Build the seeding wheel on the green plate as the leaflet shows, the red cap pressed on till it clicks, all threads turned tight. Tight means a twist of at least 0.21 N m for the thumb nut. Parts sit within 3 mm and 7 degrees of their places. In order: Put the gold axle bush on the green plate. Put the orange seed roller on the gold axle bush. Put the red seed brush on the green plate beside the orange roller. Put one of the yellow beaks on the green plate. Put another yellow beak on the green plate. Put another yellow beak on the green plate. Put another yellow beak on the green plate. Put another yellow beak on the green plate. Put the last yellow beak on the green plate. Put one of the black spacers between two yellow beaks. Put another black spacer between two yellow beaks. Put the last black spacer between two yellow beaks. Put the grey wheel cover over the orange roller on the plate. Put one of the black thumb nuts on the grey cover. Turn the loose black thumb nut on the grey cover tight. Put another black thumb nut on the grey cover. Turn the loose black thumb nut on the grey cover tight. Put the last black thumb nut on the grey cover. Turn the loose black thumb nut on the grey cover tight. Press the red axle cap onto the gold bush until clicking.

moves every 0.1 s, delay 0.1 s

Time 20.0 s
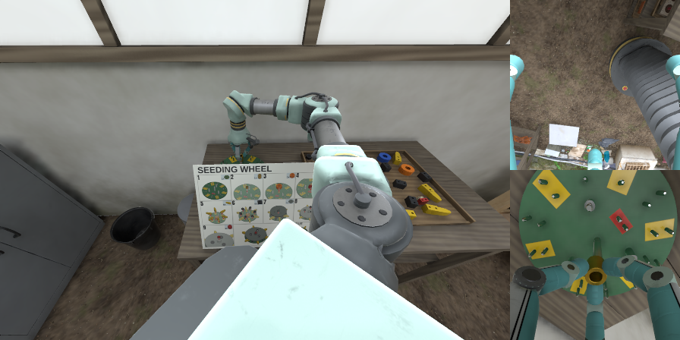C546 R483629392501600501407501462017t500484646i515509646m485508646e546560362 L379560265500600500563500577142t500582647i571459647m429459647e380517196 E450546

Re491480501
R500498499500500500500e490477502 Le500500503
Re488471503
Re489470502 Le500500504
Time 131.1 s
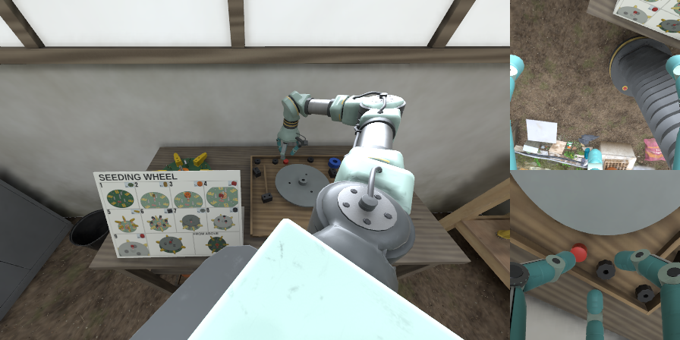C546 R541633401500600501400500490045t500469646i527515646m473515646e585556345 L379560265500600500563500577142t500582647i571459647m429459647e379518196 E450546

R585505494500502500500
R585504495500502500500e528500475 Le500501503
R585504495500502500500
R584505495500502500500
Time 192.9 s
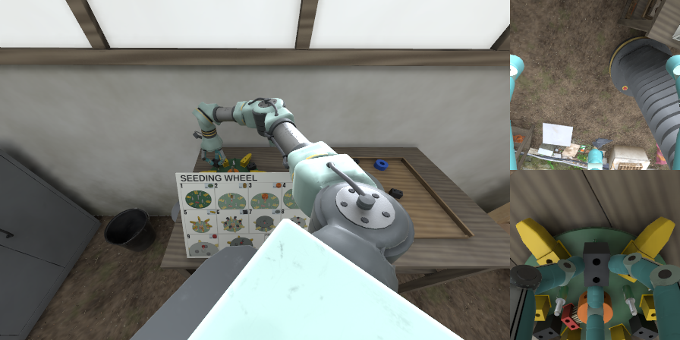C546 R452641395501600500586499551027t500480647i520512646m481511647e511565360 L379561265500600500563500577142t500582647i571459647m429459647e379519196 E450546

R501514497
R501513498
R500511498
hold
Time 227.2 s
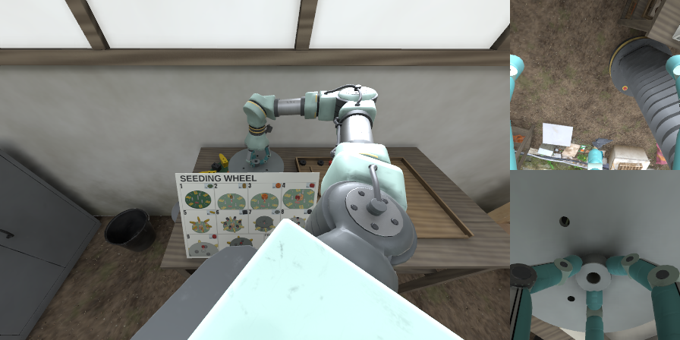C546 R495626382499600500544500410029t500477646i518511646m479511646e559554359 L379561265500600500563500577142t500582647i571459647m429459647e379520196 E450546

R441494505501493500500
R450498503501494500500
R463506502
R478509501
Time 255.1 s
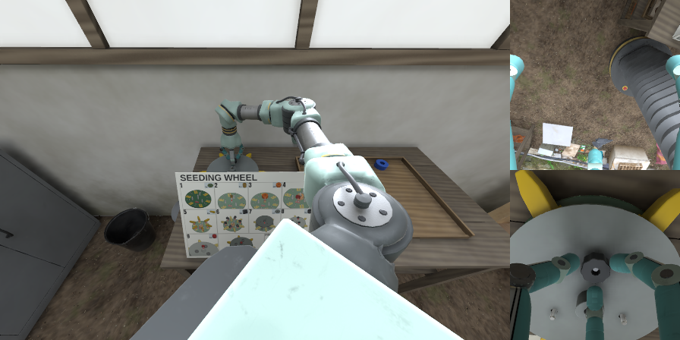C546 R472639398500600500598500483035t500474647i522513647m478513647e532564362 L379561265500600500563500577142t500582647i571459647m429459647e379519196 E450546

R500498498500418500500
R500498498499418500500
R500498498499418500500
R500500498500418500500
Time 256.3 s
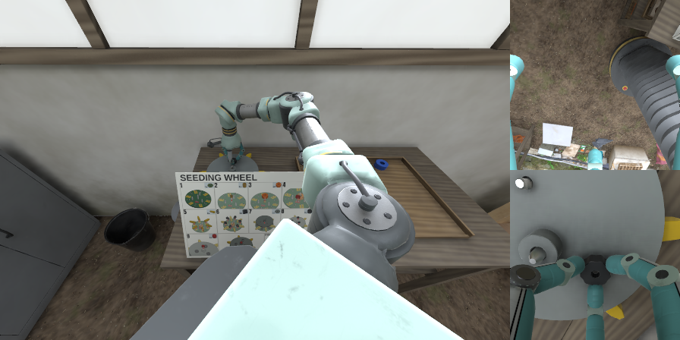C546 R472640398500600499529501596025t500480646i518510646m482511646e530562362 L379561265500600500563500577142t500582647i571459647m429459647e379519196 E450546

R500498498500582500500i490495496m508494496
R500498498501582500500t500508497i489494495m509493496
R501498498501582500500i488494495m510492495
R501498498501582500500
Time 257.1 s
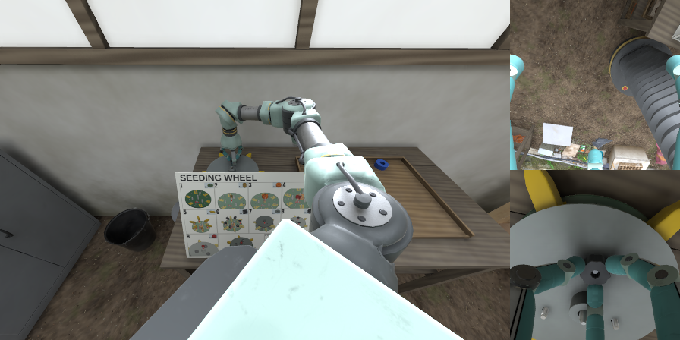C546 R472640398500600500588500452025t500480646i518510646m482510646e532566362 L379561265500600500563500577142t500582647i571459647m429459647e379519196 E450546

R500498498500583500500
R500499498500583500500
R500499498500582500500
R500498498500582500500
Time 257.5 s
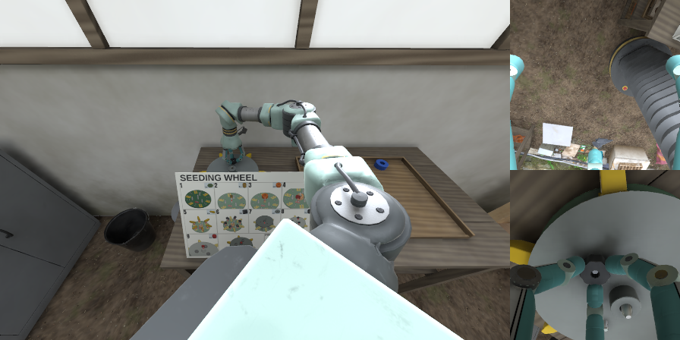C546 R472640398500600500517500401025t500480647i518510646m482510646e532568362 L379561265500600500563500577142t500582647i571459647m429459647e379519196 E450546

R500498498500582500500
R500498498500582500500
R500499498500582500500
R500498498500582500500
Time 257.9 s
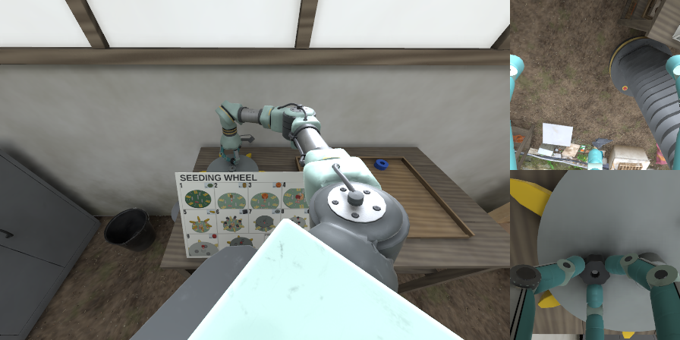C546 R472640398500600500434500425025t500479647i518510646m482510646e532571361 L379561265500600500563500577142t500582647i571459647m429459647e379519196 E450546

R500499498500582500500
R500498498500583500500
R500499498500583500500t500505498i494498498m505497498
R500499498500582500500t500499500i500499500m501500500
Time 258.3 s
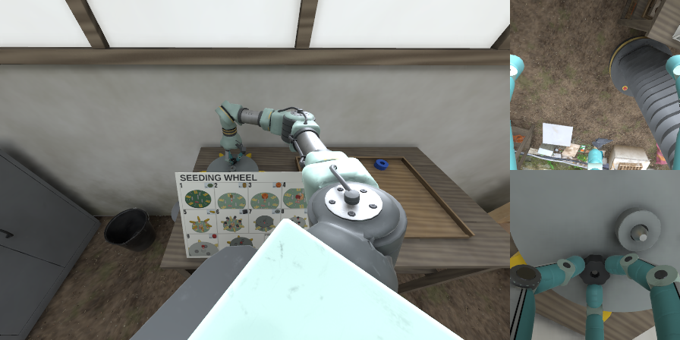C546 R472640398500600500400500505025t500479647i518510646m482510646e532574361 L379561265500600500563500577142t500582647i571459647m429459647e379519196 E450546

R500499498500569500500t500498500i501501500m499501500
R500499498500545500500t500497500i503501500m498501500
Rt500497500i503502500m497501500
hold
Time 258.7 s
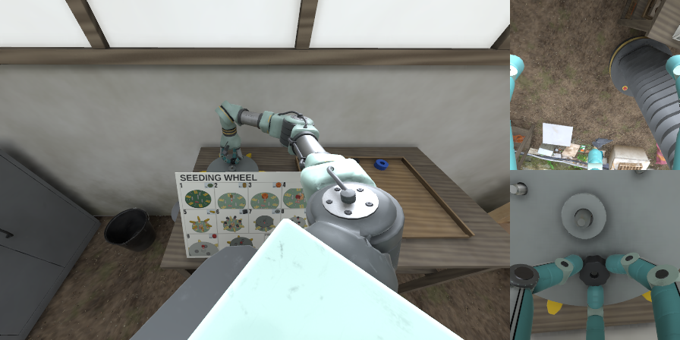C546 R472640398500600500427500568030t500477647i520511647m480512647e532577360 L379561265500600500563500577142t500582647i571459647m429459647e379519196 E450546

hold
hold
Ri500501500
R501497499500487500500
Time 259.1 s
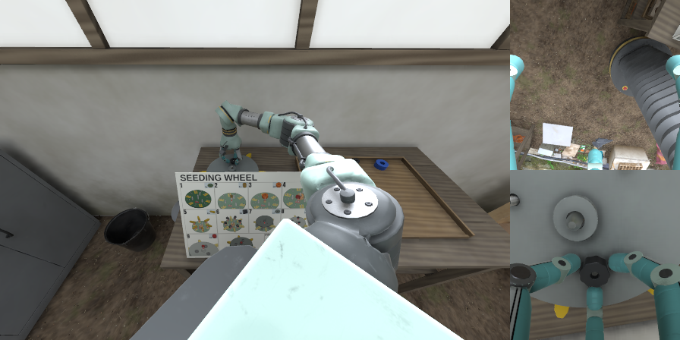C546 R472640398500600500429500571034t500475647i522512647m478512647e532577360 L379561265500600500563500577142t500582647i571459647m429459647e379519196 E450546

R500496499500463500500
R500495499500440500500
R500495498500426500500
R501496498500421500500
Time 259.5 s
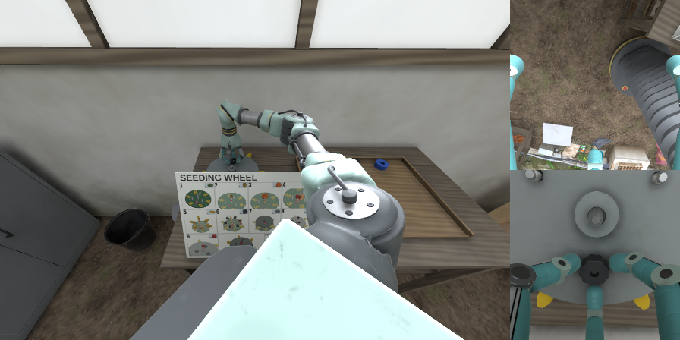C546 R472640398500600500404500527034t500475647i522512647m478512647e532574361 L379561265500600500563500577142t500582647i571459647m429459647e379519196 E450546

R501496498500419500500
R501497498500418500500
R500498499500418500500
R500498499500418500500
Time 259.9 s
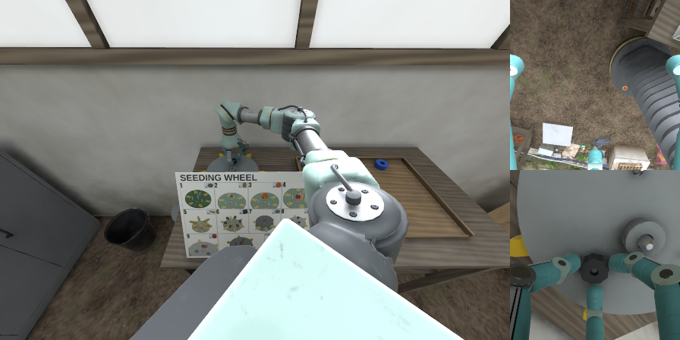C546 R472639398500600500418500442034t500475647i522512647m478512647e532571361 L379561265500600500563500577142t500582647i571459647m429459647e379519196 E450546

R500499499500418500500
R501498499500418500500
R501498498500418500500
R501498498500418501500
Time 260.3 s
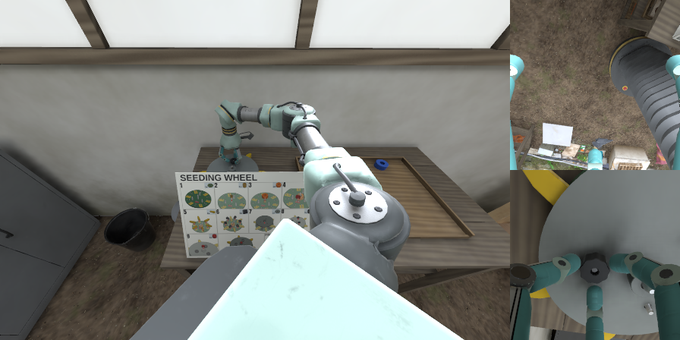C546 R472639398500600500494500400034t500475647i522512647m478512647e532568362 L379561265500600500563500577142t500582647i571459647m429459647e379519196 E450546

R501498498500418500500
R500498499500418500500
R500498499500418500500
R500498499500418500500
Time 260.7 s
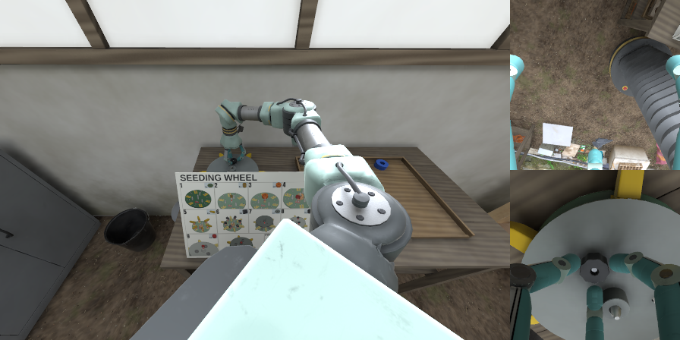C546 R472639398500600500574500433034t500475647i522512647m478512647e532565362 L379561265500600500563500577142t500582647i571459647m429459647e379519196 E450546

R500498498500418500500
R500498498500418500500
R500498498500417500500
R501498498500418500500
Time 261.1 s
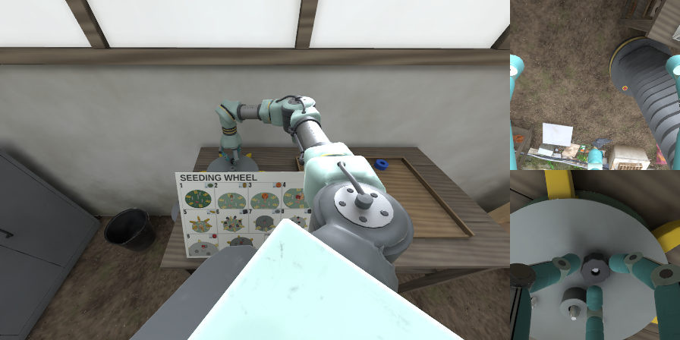C546 R472639398500600500599500516034t500475647i522512647m478512647e531563362 L379561265500600500563500577142t500582647i571459647m429459647e379519196 E450546

R501498499500418500500
R501499499500418500500
R500500498499418500500
R500500498500418500500t500506500i495497500m505498500
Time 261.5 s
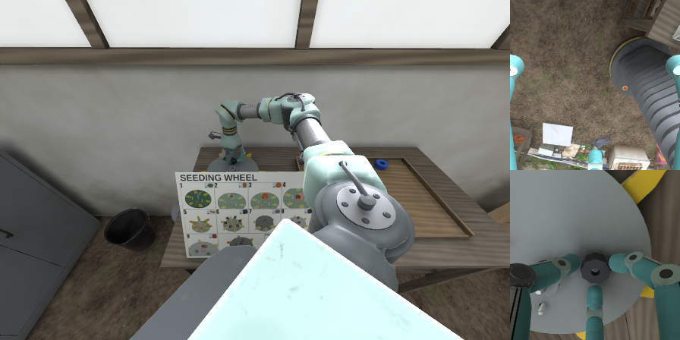C546 R472639398500600500559500581034t500475647i522512647m478512647e531562362 L379561265500600500563500577142t500582647i571459647m429459647e379519196 E450546

R500501498500418500500
R500500498500444500500t500506500i495497500m505498500
R500500499500492500500t500502499i498499499m502499499
R500499499500537500500t500504498i494496497m506497497
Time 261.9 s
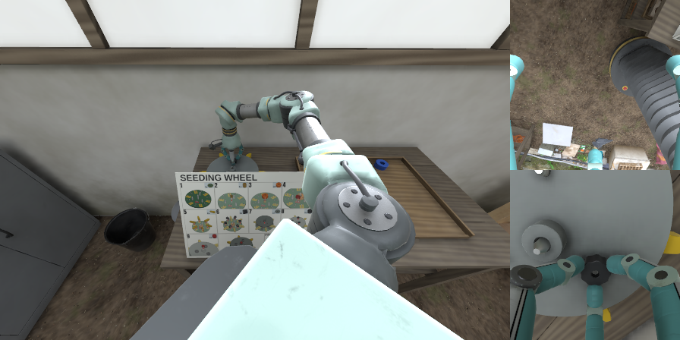C546 R472640398500600500487500599027t500479647i518511647m480511647e530560363 L379561265500600500563500577142t500582647i571459647m429459647e379519196 E450546

R500500499500565500500t500508496i490493495m511495495
R500499498500577500500t500507497i491495496m508495496
R500499498500581500500
R501499498500582500500
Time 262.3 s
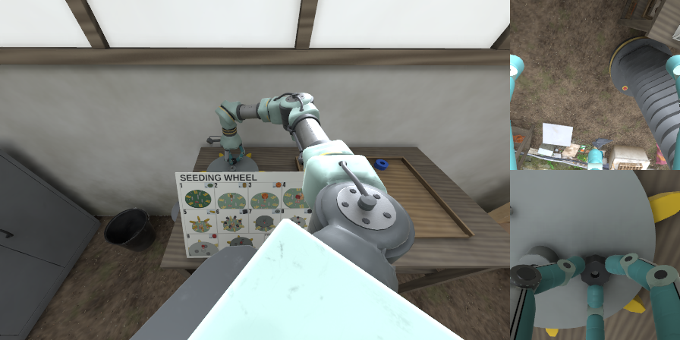C546 R472640398500600499558500582025t500480646i518510647m482511646e531562362 L379561265500600500563500577142t500582647i571459647m429459647e379519196 E450546

R501499498500582500500t500507497i490495495m509494496
R501499498500582500500t500508497i489494495m510493496
R501499498500582500500i488494494m510493495
R500498498500582500500
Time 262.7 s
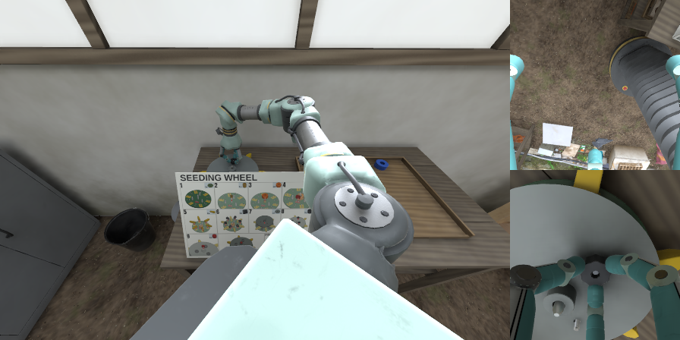C546 R472640398499600499600501506025t500480647i518510647m482511646e532564362 L379561265500600500563500577142t500582647i571459647m429459647e379519196 E450546

R500499498500582500500t500509496
R500498498500582500500
R500498498500582499500
R500499498500582499500
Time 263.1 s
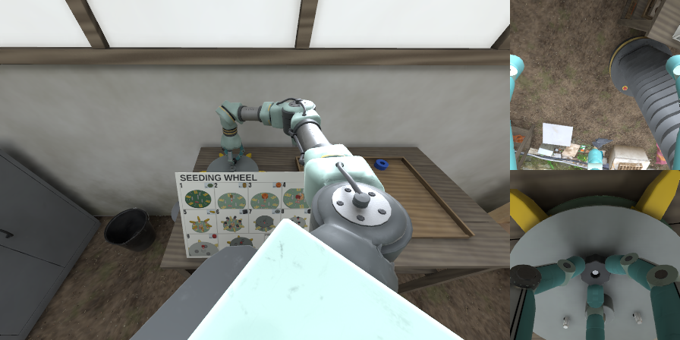C546 R472640398499600500567500426025t500480646i518510646m482511646e532566362 L379561265500600500563500577142t500582647i571459647m429459647e379519196 E450546

R500499498500583499500
R500499498501583500500
R500498498501582500500
R500498498500582500500
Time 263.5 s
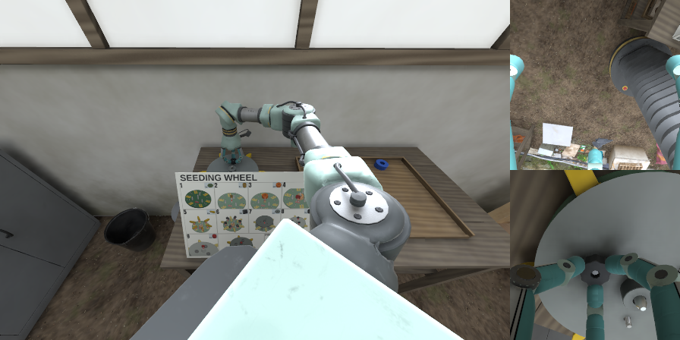C546 R472640398500600500484500401025t500480646i518510646m482510646e532569362 L379561265500600500563500577142t500582647i571459647m429459647e379519196 E450546

R500498498500582500500i488496495m509493496
R500499498500582500500
R500498498500582500500
R500499498500582500500
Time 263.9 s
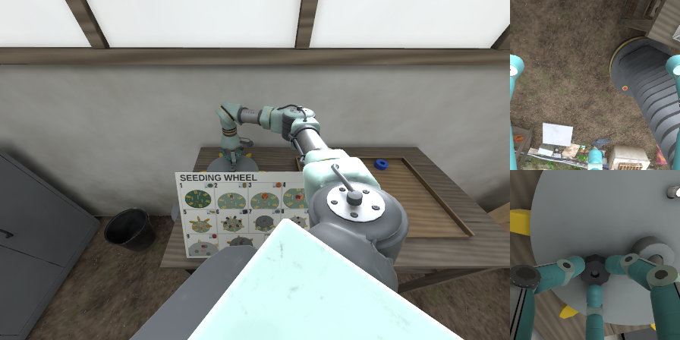C546 R472640398500600500413500451025t500480646i518510646m482510646e532572361 L379561265500600500563500577142t500582647i571459647m429459647e379519196 E450546

R500499498500582500500
R500499498500582500500t500504499i494497498m505497498
R500498498500582500500t500499500i500499500m501500500
R500499498500569500500t500498500i502501500m499501500
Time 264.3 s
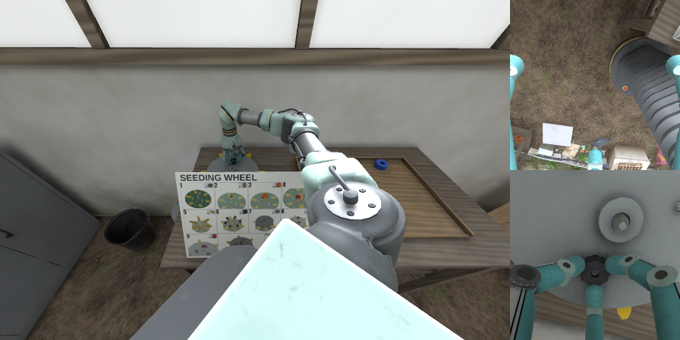C546 R472640398500600500407500537026t500479647i518510647m481510647e532575360 L379561265500600500563500577142t500582647i571459647m429459647e379519196 E450546

R500499498500545500500t500497500i502502500m498501500
R501499498500523500500t500497500i503502500m497501500
hold
hold
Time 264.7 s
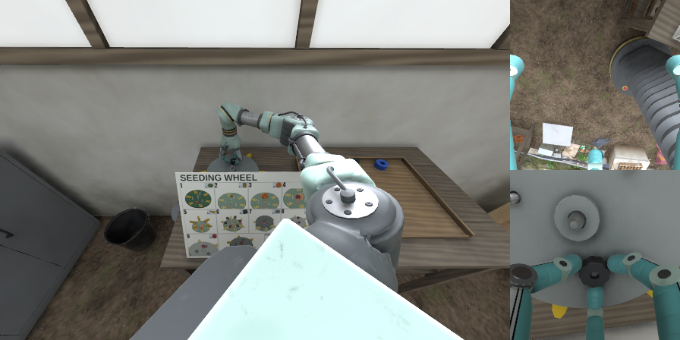C546 R472641398500600499428501569032t500476647i521512647m479512647e532577360 L379561265500600500563500577142t500582647i571459647m429459647e379519196 E450546

hold
R500498499
R500498499500486500500i500501500
R500497499500462500500
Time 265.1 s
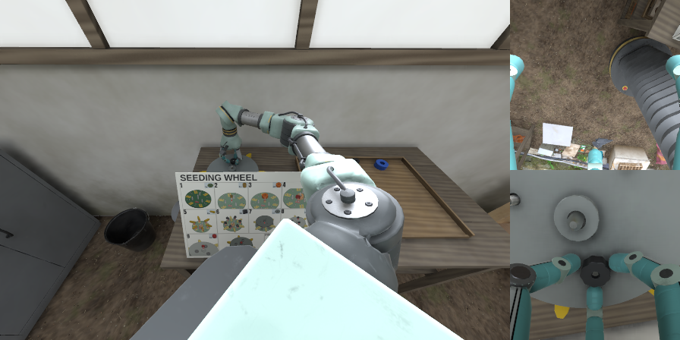C546 R472641398500600499429500570034t500475647i522512647m478512647e532577360 L379561265500600500563500577142t500582647i571459647m429459647e379519196 E450546

R500496499501440500500
R501494499501427500500
R500495498500421500500
R500496498500419500500
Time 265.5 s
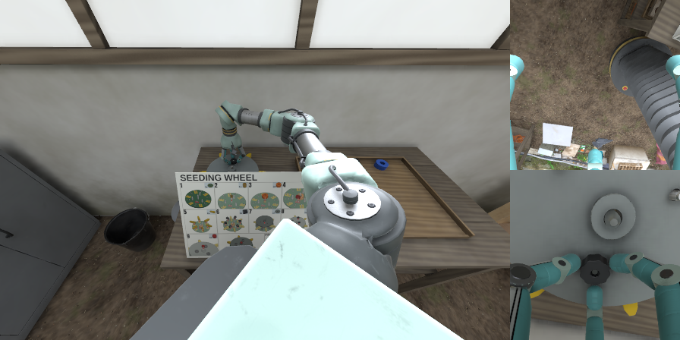C546 R472640398500600500400500505034t500475647i522513647m478512647e532573361 L379561265500600500563500577142t500582647i571459647m429459647e379519196 E450546

R500498498500418500500
R501498498500418500500
R500498498500418500500
R501498498500418500500
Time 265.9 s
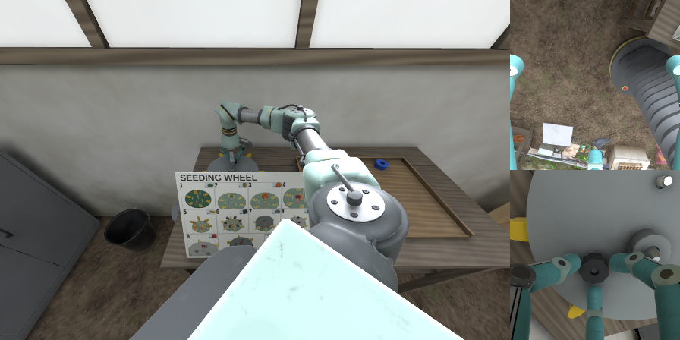C546 R472640398500600500433500425034t500475647i522513647m478512647e532570361 L379561265500600500563500577142t500582647i571459647m429459647e379519196 E450546

R501498499500418500500
R501498499500418500500
R500498499500418500500
R500498499500418500500
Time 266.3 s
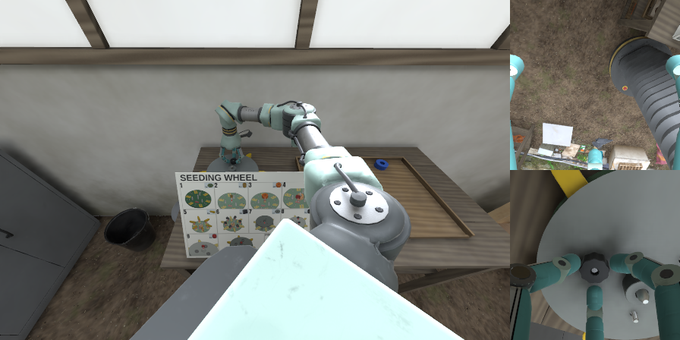C546 R472640398500600500517500401034t500475647i522513647m478512647e532567362 L379561265500600500563500577142t500582647i571459647m429459647e379519196 E450546

R500498499500418500500
R500498498500418500500
R500498498500418501500
R501498498500418500500
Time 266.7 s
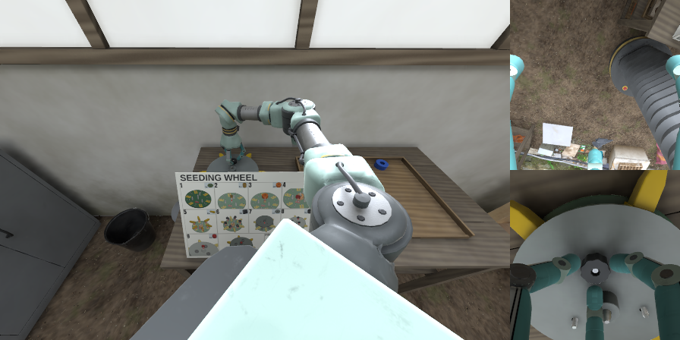C546 R472640398500600500587500451034t500475647i522513647m478512647e532565362 L379561265500600500563500577142t500582647i571459647m429459647e379519196 E450546

R501498498500418500500
R501498499500418500500
R500498498500418500500
R500498499500418500500
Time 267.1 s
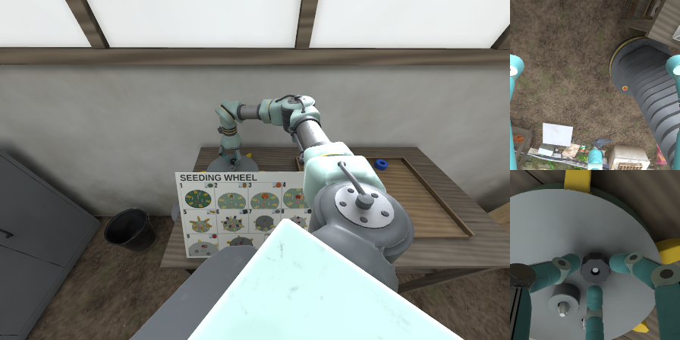C546 R472640398500600500593500538034t500475647i522513647m478512647e531563362 L379561265500600500563500577142t500582647i571459647m429459647e379519196 E450546

R500499498500418500500
R500500498500418500500
R500500499500418500500t500506500i495497500m505497500
R501501498500418500500
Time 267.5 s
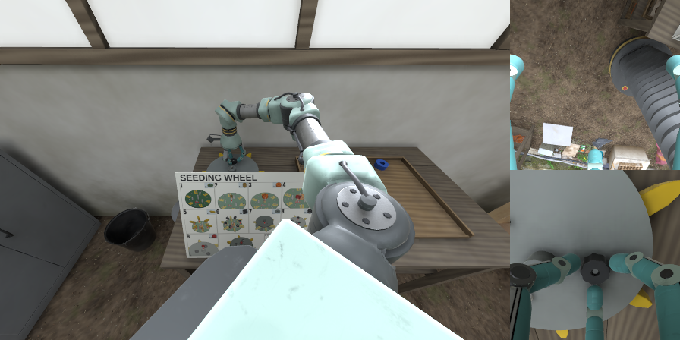C546 R472640398500600500528500596033t500476647i521513647m479512647e531561363 L379561265500600500563500577142t500582647i571459647m429459647e379519196 E450546

Rt500506500i495497500m505497500
R500500498500489500500t500503499i497498499m504499499
R500500499500532500500t500507496i491494495m510496495
R500500499500559500500t500512494i486490491m516492491
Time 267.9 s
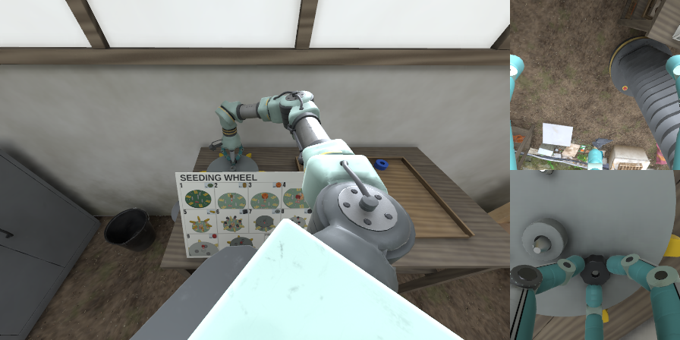C546 R472640398500600500496500600026t500480647i518511647m481511647e530561363 L379561265500600500563500577142t500582647i571459647m429459647e379519196 E450546

R500499499500570500500t500513494i483490491m517490491
R500499498500574500500t500511495i486493493m513492493
R500498498500575500500
R500499498500575500500
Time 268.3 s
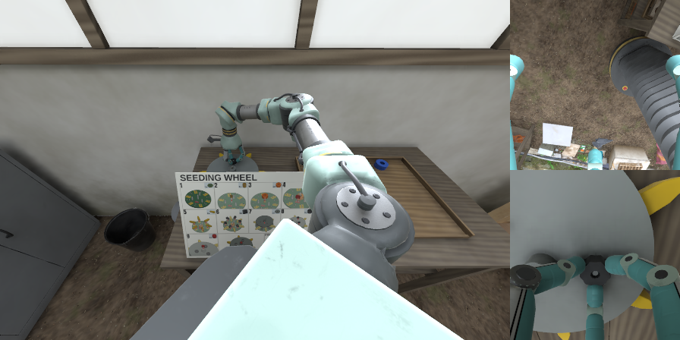C546 R472641398500600500567500574024t500480646i518510646m482510646e530562362 L379561265500600500563500577142t500582647i571459647m429459647e379519196 E450546

R501499498500575500500
R501499498500575500500t500508497i488494495m511493495
R501499498501575500500
R501499498500575500500
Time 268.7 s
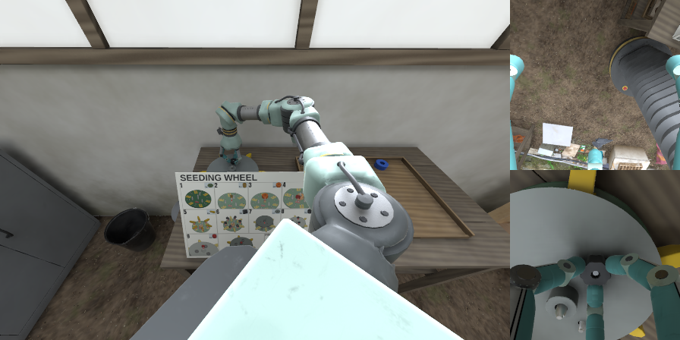C546 R472641398500600500600500501025t500480646i518510646m482510646e531564362 L379561265500600500563500577142t500582647i571459647m429459647e379519196 E450546

R501499498500575500500t500510496i486494494m512492494
R500499498500575500500t500511495i484493492m513491493
R500499498500575500500t500513494i483492491m515490492
R500499498500575500500
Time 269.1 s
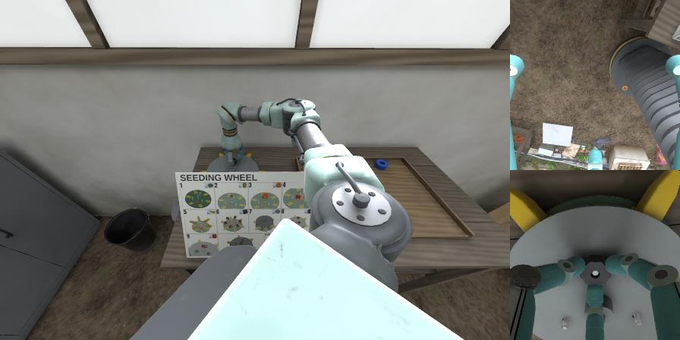C546 R472641398499600500569500428024t500480646i518510646m482510646e532566362 L379561265500600500563500577142t500582647i571459647m429459647e379519196 E450546

R500499498500575500500
R500499498500575500500
R500499498500575499500
R500499498500575499500
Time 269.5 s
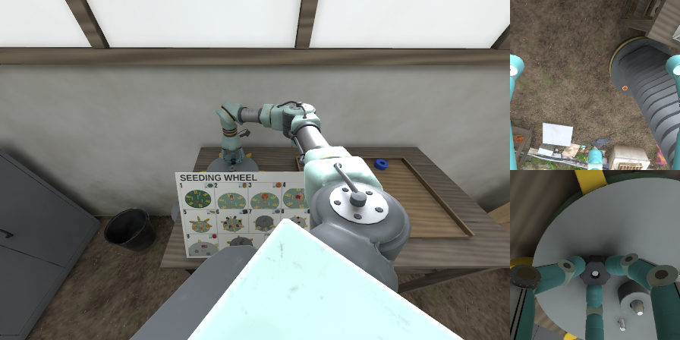C546 R472641398500600500495500400024t500480646i518510646m482510646e532569362 L379561265500600500563500577142t500582647i571459647m429459647e379519196 E450546

R500499498500576500500
R500499498500576500500
R500499498500563500500
R500499498500541500500
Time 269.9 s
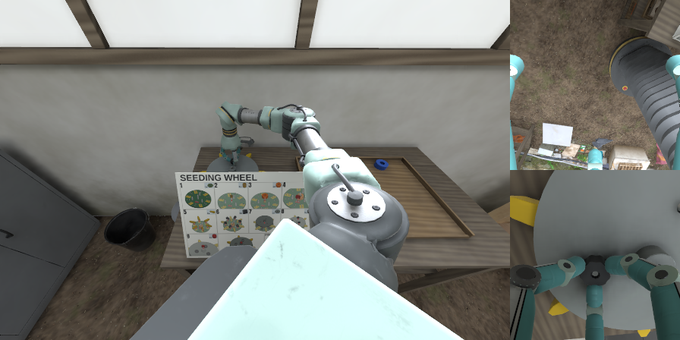C546 R472641398500600500425500434024t500480646i518510646m482510646e532571361 L379561265500600500563500577142t500582647i571459647m429459647e379519196 E450546

hold
hold
Ri483494492
hold
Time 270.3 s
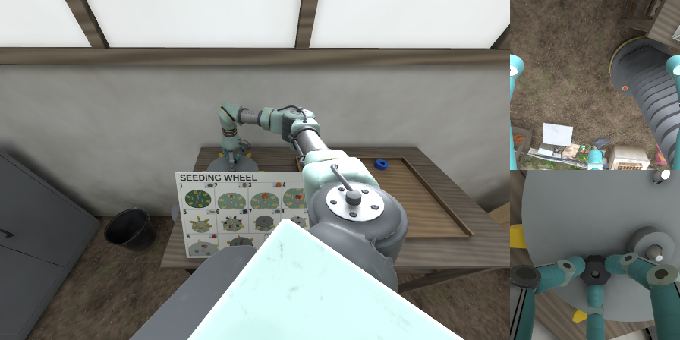C546 R472641398500600500414500449024t500480646i518509646m483511646e532572361 L379561265500600500563500577142t500582647i571459647m429459647e379519196 E450546

Rm514488492
R500499498500504500500
R500499498500511500500
R500499498500518500500
R500499498500522500500i482495492
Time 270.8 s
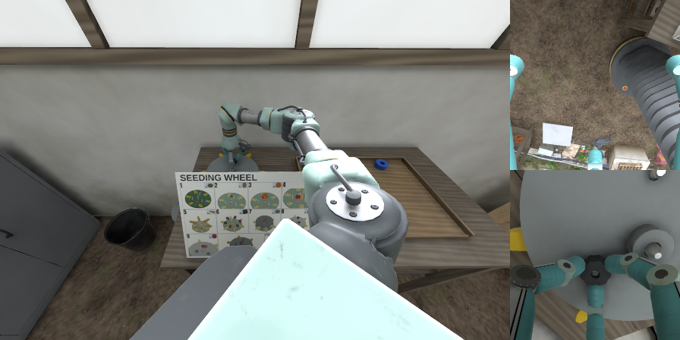C546 R472641399500600500410500456024t500480646i518509646m483511646e532572361 L379561265500600500563500577142t500582647i571459647m429459647e379519196 E450546

R500499498500523500500
R500499498500523500500
R500499498500524500500
R500499498500524500500
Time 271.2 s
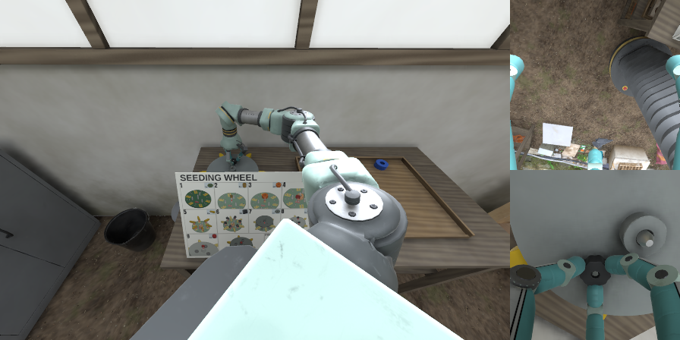C546 R472641398500600500402500480024t500480646i518510646m482510646e532573361 L379561265500600500563500577142t500582647i571459647m429459647e379519196 E450546

R500499498500524500500
R500499498500524500500i482496492m513487492
R500499497500524500500
R500499497500524500500i479498492m511484492
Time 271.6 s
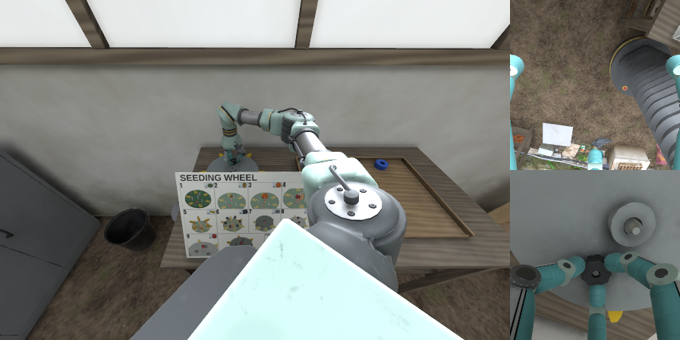C546 R472641398500600500400500506025t500480646i519507646m484513646e532574361 L379561265500600500563500577142t500582647i571459647m429459647e379519196 E450546

R500499498501520500500i479500491m511482491
R500499499500514500500i480502492m511481491
hold
Ri479504492m511480491
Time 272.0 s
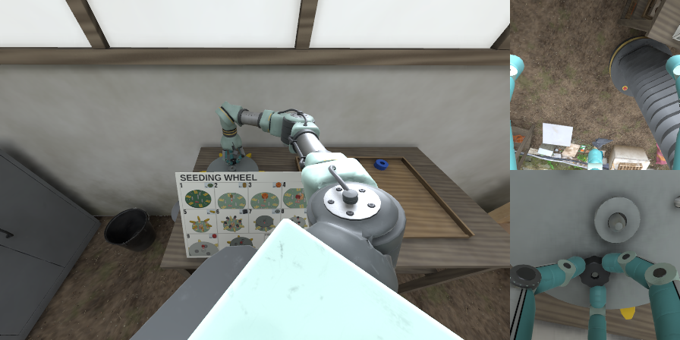C546 R472641398500600500403500523024t500480646i519506646m483512646e532575361 L379561265500600500563500577142t500582647i571459647m429459647e379519196 E450546

hold
hold
R500499499501506500500
R500499499501511500500m512481490
